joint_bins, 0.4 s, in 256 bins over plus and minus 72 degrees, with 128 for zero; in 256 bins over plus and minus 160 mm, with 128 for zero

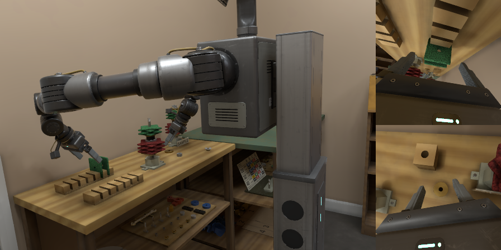R joints 90 44 -115 111 -39 -32 -54, 587 -242 58, 54 19 -82, 33 -95 0, 68. L joints 85 32 -95 62 -61 33 34, 638 208 97, -2 -62 -79, 100 -3 0, 110. Torso joints 719. Base. Camera -313 910 418, 55 -82 -19, -84 -55 -6

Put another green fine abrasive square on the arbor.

128 128 128 128 128 128 128 158 122 124 128 124 133 126 126 255 128 128 128 128
